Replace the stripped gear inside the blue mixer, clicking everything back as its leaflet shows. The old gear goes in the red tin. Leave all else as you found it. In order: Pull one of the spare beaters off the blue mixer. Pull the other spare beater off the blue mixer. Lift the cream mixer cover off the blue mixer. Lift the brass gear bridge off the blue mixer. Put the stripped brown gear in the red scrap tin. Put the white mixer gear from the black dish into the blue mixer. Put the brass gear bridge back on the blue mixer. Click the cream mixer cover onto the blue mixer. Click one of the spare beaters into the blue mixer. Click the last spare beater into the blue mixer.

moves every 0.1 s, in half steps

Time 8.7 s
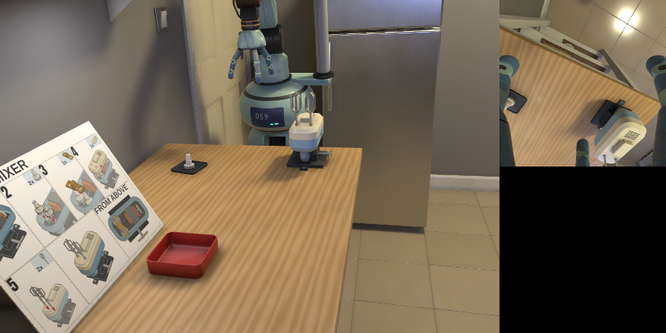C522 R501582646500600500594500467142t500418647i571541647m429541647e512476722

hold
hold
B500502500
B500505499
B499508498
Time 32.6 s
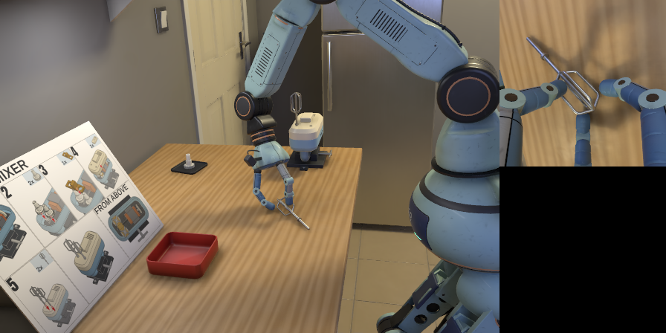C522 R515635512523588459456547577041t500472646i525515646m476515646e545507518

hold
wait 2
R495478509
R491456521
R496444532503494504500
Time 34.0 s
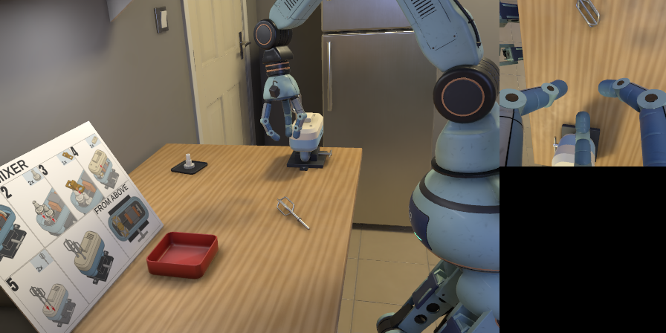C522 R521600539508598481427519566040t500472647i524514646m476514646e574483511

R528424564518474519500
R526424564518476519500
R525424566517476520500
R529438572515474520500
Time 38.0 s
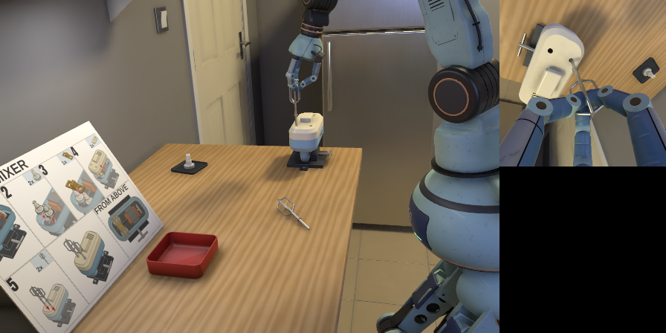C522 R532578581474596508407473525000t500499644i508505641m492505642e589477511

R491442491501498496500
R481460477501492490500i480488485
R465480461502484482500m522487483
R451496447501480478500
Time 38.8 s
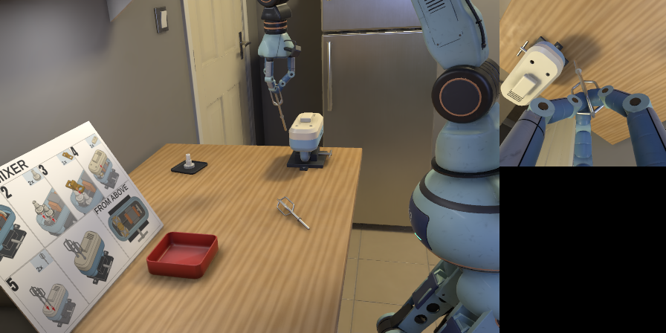C522 R517576563499600507400499500000t500500644i508505642m492505642e581479509

R454554449501476474500
R454556451503474474500t500521485m523486482
R456556452503474476500t500520485
R456558450501474474500i479487483
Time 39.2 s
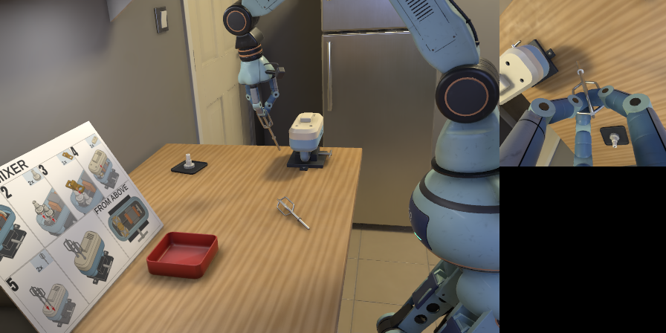C522 R507590551519597512405522479000t500501644i508505642m492505642e567486510

R456556450501476474500
R454558451501476474500i479487484
R456556452503476474500
R460552454503476476500
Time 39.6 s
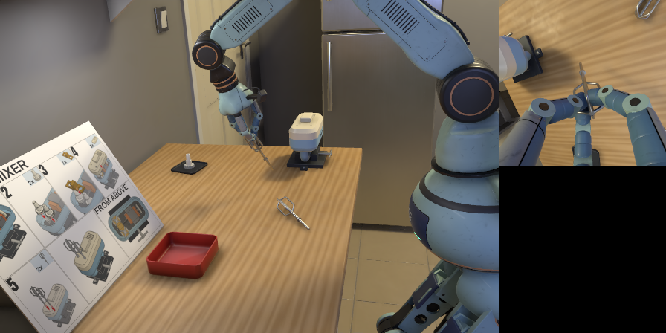C522 R498602540536591519417541463000t500501644i508505642m492505642e550498508

R469540464502482482500
R479528475502488488500
R489514488
Rt500520485
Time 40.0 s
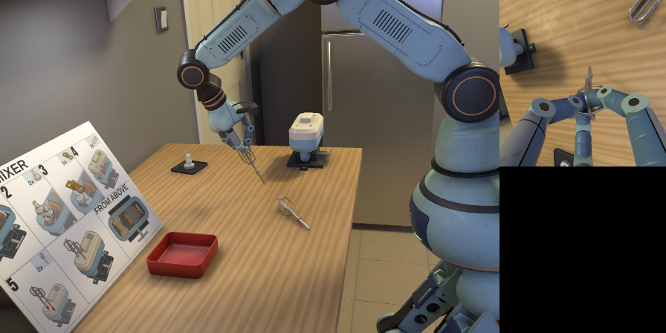C522 R494607535541588524423547457000t500501644i507504641m493505642e542507506

hold
hold
hold
R513514506t500494503i504502505m497501504
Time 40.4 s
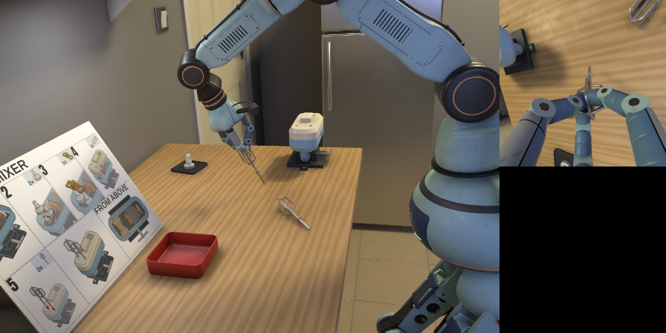C522 R494608535541588523423547457000t500501644i507504642m493505642e542506506

R522528513498498500500t500487503i503502505m496502505
R513530508t500487503i504502505
R496528497t500491501m498501502
R476534485t500497500
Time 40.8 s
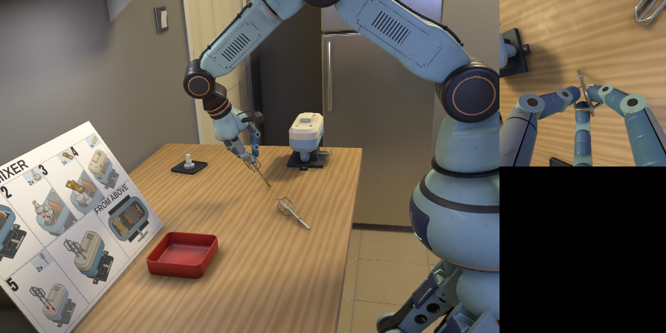C522 R496613537541588523423547456009t500488647i511507647m489506647e541508507

R459538478
R457546478
R462552479i499500499m500500499
R470556482
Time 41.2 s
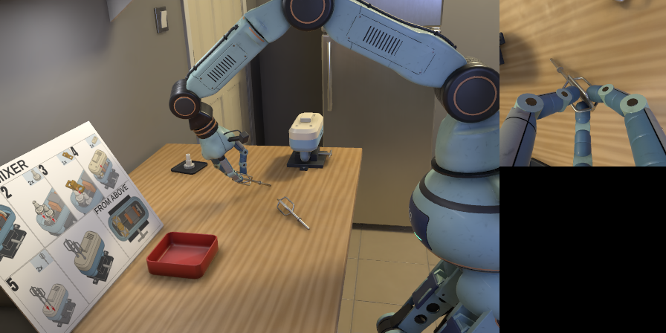C522 R487625531541588523424547456010t500488647i511507647m489507647e533519505

R476558487
R481552491
R489540494t500494500i505503500m495503500
R494522497t500484500i515508499m487507500
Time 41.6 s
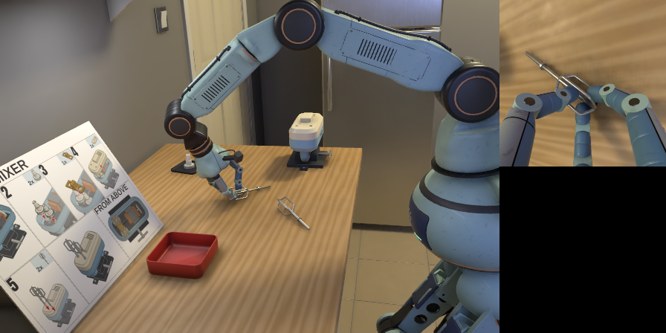C522 R484635529541588523424547456015t500484647i513508646m487508646e528528505

Ri517509499
Rt500491500i511506500
R502500500i503502501
hold
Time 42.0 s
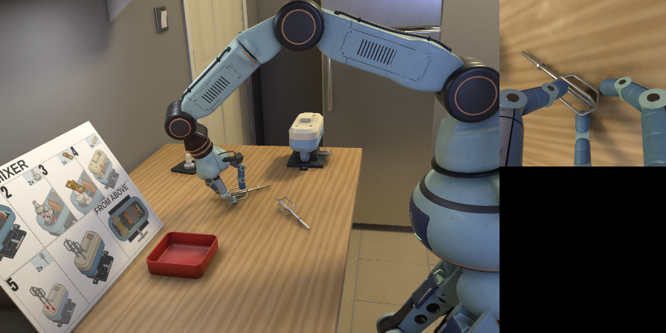C522 R484636529541588523423547456041t500472647i526515646m476513646e528529505

Ri498499500
hold
hold
R491480495
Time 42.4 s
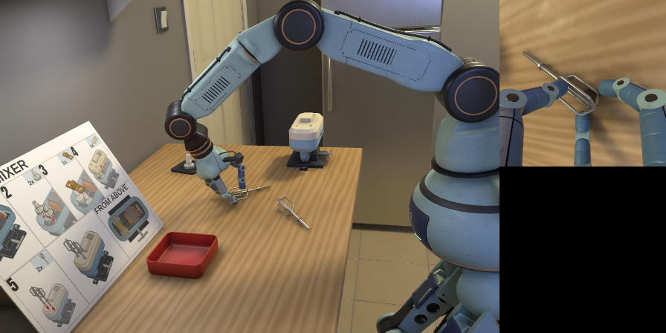C522 R483635529541588523423547456040t500472647i525514646m476514646e528528505

R483460492t500495500i504502500m495503500
R491450495498498500500
R505448505498494502500
R529448522495488505500
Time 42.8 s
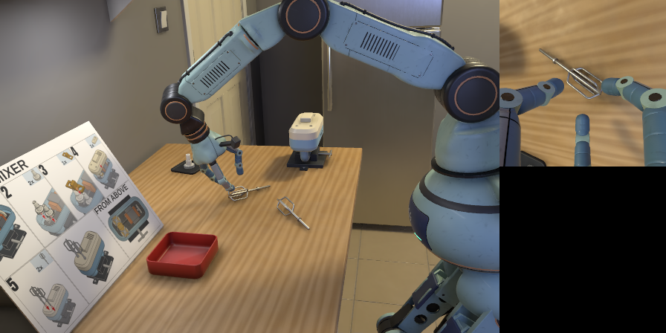C522 R483624529539589523424545453049t500468647i528516646m471516646e531523504

R552446535491484507500
R565442541489482507500
R569440544489480507500
R569440546489480507500
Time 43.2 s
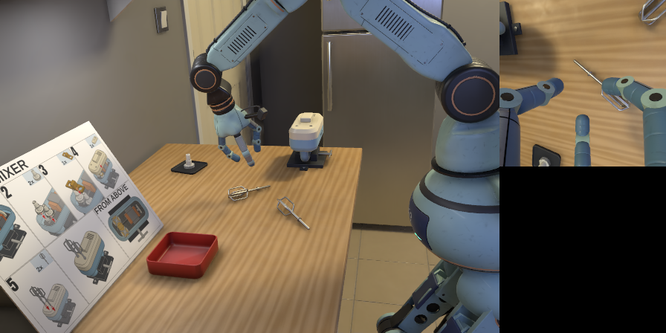C522 R496612539530593521430536439050t500467647i528516646m471516647e544504507

R569440546491480509500
R568444547491480509500
R568446551489478507500
R567452559489478507500
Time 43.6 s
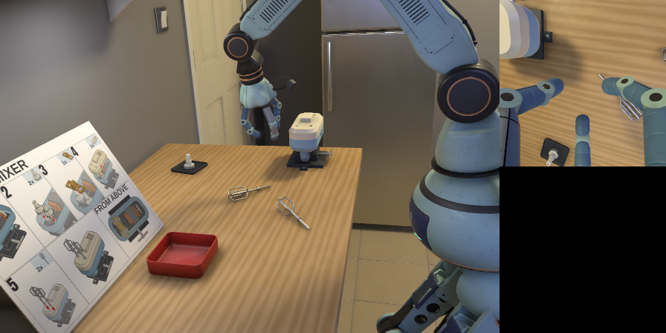C522 R509601548522596518437528427050t500467647i529516646m471516647e561490510

R566460565489478507500
R563470571489478507500
R558478576489478509500
R554486582489478509500
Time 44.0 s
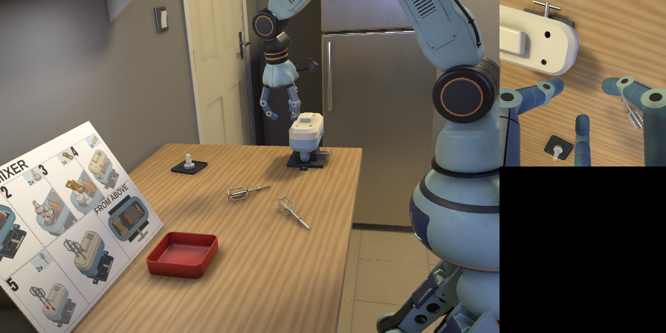C522 R524593566511599511451515414050t500467647i529516646m471516647e573483513

R551494586491478507500
R549504589491478507500
R546506591491480507500
R543506586491480507500
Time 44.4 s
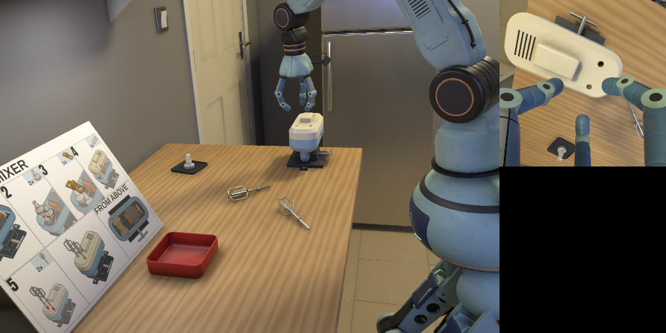C522 R533594583505600505462507408050t500467647i529516646m471516647e576485522

R538506578491482507500
R530506561493486505500
R521504541497490504500
R509502521500494502500
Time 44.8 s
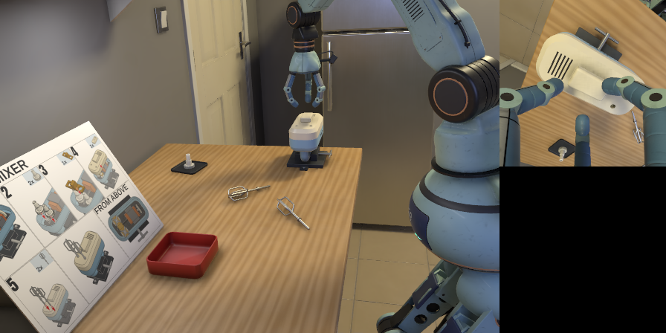C522 R539595598500600500473500404050t500467647i529516646m471516647e577488531

hold
hold
hold
R501520496
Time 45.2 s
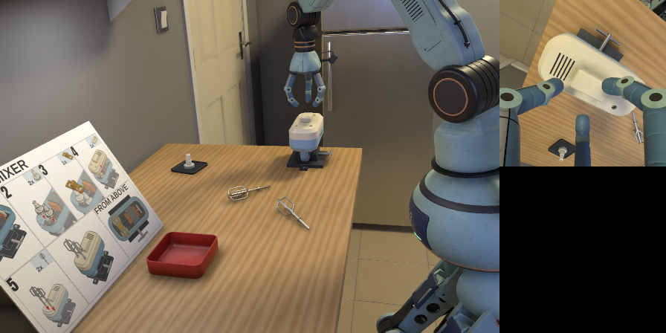C522 R539595598500600500474500404050t500467647i529516646m471516647e577489532

R501542494502502502500t500505500i496498500m504498500
R499546496
R500538498t500505500i496498500m504498500
R500520500t500505500i496498500m504498500
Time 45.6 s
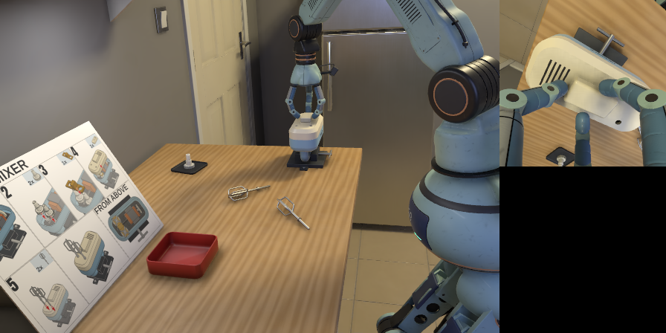C522 R540604597500600500473500404041t500473647i525514646m475514646e575491534

R500506500t500505500i496498500m504498500
Rt500505500i500501500m504498500
Rt500500499i501500500m504498500
Rt500500499m504498500
Rt500507498i493496498m506496498
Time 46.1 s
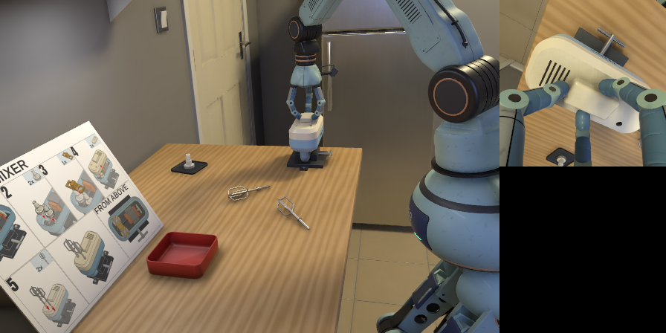C522 R539605597499600500473500404037t500474647i525514647m479512647e575491534

Rt500520493i478488490m519489490
Rt500526488i471484484m527485483
Rt500526487i471484483m528484482
Rt500527485i469482479m531483478
R500496498t500531482i464480474m535480473
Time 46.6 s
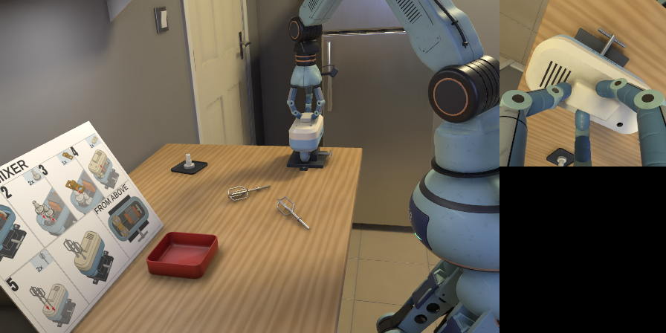C522 R540605597500600501473500404030t500478646i522512646m481511646e575491535

R500480498
R499458496
R493446495
R484446496498498500500
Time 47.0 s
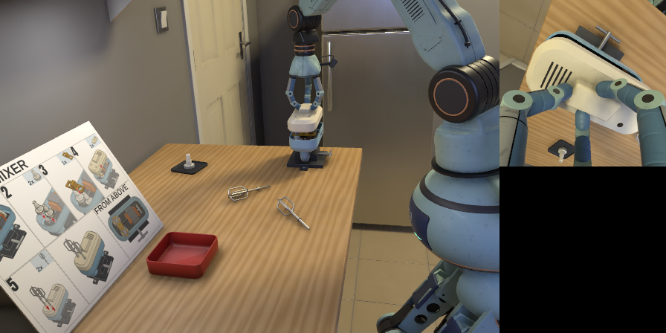C522 R538596596499600500473500404030t500479646i522513646m481511646e577489532

R457462490498494500500
R430480483500492500500
R408490476500490500500
R399494474500488500500
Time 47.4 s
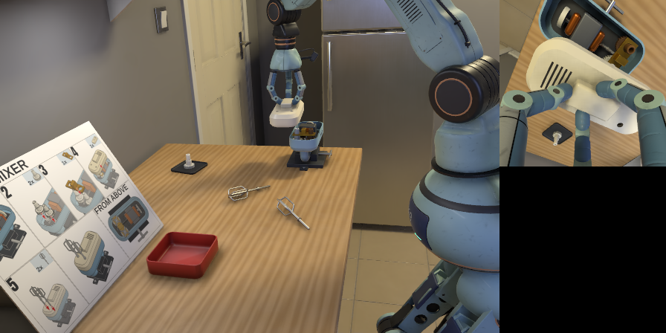C522 R522591592500600500480500402029t500479646i522513646m481511646e573490530

R400512475500488500500
R406532477500486502500
R416556481500486502500
R432576483500486502500
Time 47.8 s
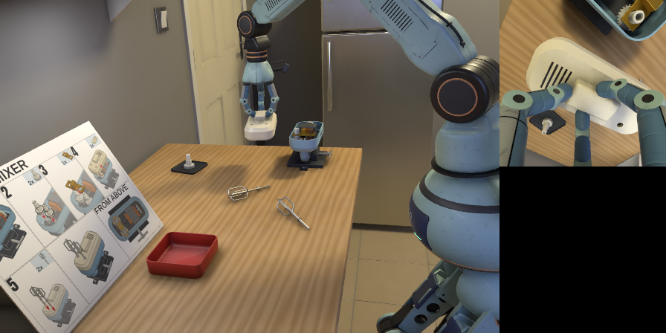C522 R503600587500600500490500401029t500479646i522513646m481511646e561498532

R443590486500488502500
R453594490502488502500
R467590494502490502500
R480582495
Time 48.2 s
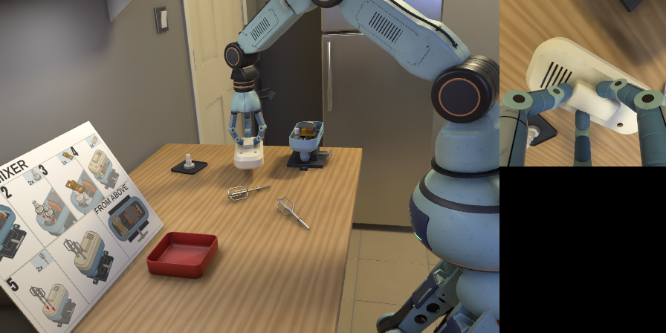C522 R493620584500600501498501400029t500479646i522513646m481511646e551510535

R492564499500498502500
R498542500t500522489i472483483m528485482
R500520500t500508497i490494496m511494496
Rt500499500i501500500m499500500
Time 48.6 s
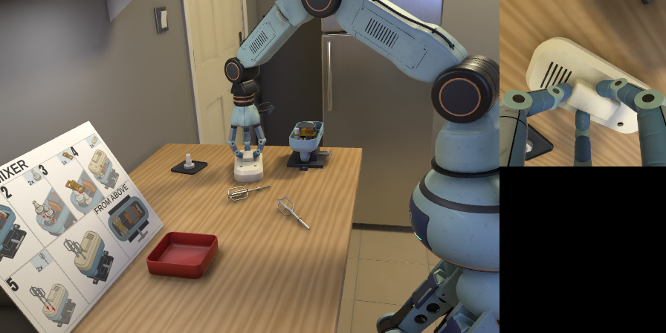C522 R493628584499600500499500400031t500478646i523513646m480511646e548515538

R500500500t500497500i502502500m497501500
Rt500496500i503502500m496502500
Rt500492500i505504500m494504500
hold
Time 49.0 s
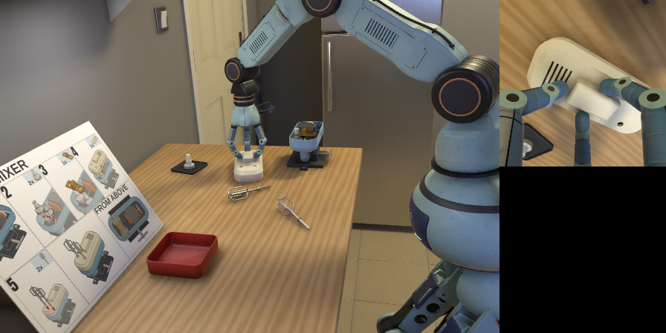C522 R493628584499600500499500400043t500471646i527516646m475514646e548515538

Ri501501500
Rt500499500
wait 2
R500476500
R504450501500500498500t500505500i496498500m504498500
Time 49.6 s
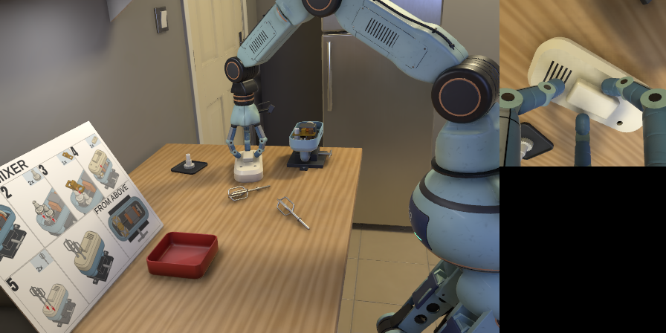C522 R493628584499600500499500400047t500469646i528516646m473516646e549514537

R518438498495496491500
R531438496492492483500i496498500m504498500
R543442496489490474500t500503499i496498499m504498499
R553448495488488470500t500512496i485491494m515491494
